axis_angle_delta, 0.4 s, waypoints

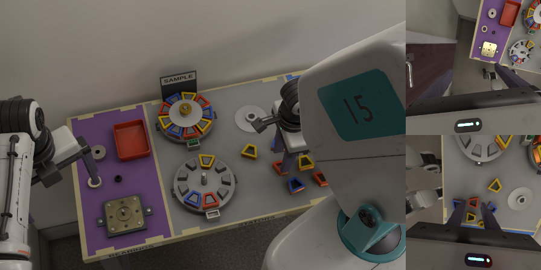R 381 -159 62, 0 1 -100, 92 -38 0, 46. L 480 339 284, 0 0 -100, 0 -100 0, 128. Camera -10 344 1140, 44 -30 -85, -57 -82 -1

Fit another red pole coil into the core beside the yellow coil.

right position: 0.0 -0.6 -1.3; rotation: -0.93 0.33 0.13 0.4
left position: 0.0 0.0 0.0; rotation: 0.21 0.01 -0.98 0.2
